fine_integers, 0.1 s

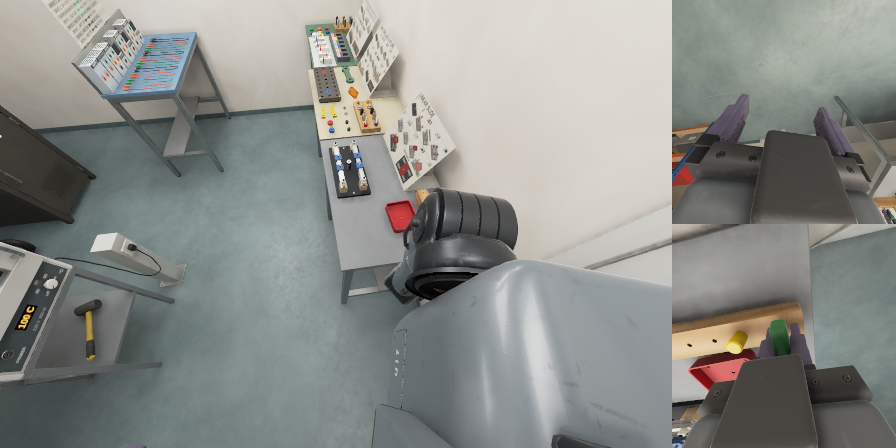R -178 -568 926, -3 -1 -100, -35 93 0, 20. L 579 275 1051, 0 0 -100, 0 -100 0, 94. Base. Head -77 60. Camera 175 -65 1754, 11 -49 -87, -98 -22 0
-17832,-56836,92555,5612,-30604,35,1972,57906,27504,105128,-31416,1,-2,9400,0,0,0,-13501,10504

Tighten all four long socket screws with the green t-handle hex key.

-17833,-56833,92361,5619,-30599,44,3672,57905,27499,105127,-31416,1,-3,9400,1,-2,0,-13486,10506
